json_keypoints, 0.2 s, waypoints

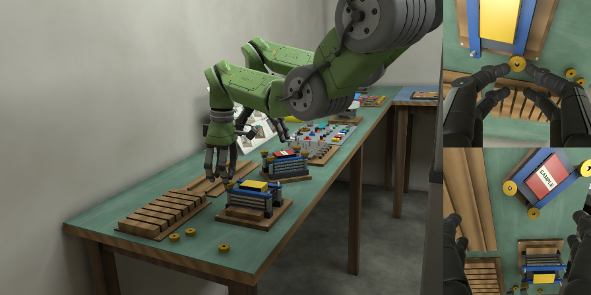R 416 -198 150, 0 0 -100, -100 0 0, 126, tips 18 -80 143, 18 80 143, -18 80 143, -18 -80 143. L 417 48 107, 9 2 -100, -17 98 0, 18, tips 19 17 146, 18 -17 146, -18 -17 146, -18 17 146. Base. Camera -89 858 464, 50 -82 -28, -86 -50 -7
{"right": {"points": [416.9, -197.5, 270.1, 489.5, -197.5, 149.8, 343.4, -197.9, 150.4], "thumb": [18.5, -79.9, 143.4], "index": [18.4, 79.9, 143.4], "middle": [-18.4, 80.1, 143.1], "ring": [-18.4, -80.0, 143.3]}, "left": {"points": [406.2, 45.5, 227.0, 413.5, 66.4, 107.5, 420.1, 28.9, 107.4], "thumb": [18.7, 17.2, 146.5], "index": [18.4, -16.9, 146.3], "middle": [-18.4, -17.2, 146.5], "ring": [-18.4, 17.0, 146.4]}, "base": [0.0, 0.0, 0.000]}

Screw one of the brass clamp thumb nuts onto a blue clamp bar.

{"right": {"points": [417.1, -197.5, 270.0, 489.6, -197.5, 149.7, 343.5, -198.0, 150.4], "thumb": [18.5, -79.8, 143.5], "index": [18.4, 79.9, 143.6], "middle": [-18.4, 79.4, 143.5], "ring": [-18.4, -79.5, 143.9]}, "left": {"points": [403.2, 48.2, 227.1, 400.2, 70.2, 107.6, 424.3, 40.6, 107.7], "thumb": [18.8, 17.3, 146.5], "index": [18.4, -17.0, 146.3], "middle": [-18.4, -16.5, 146.5], "ring": [-18.4, 17.4, 146.4]}, "base": [-0.1, 0.1, 0.000]}
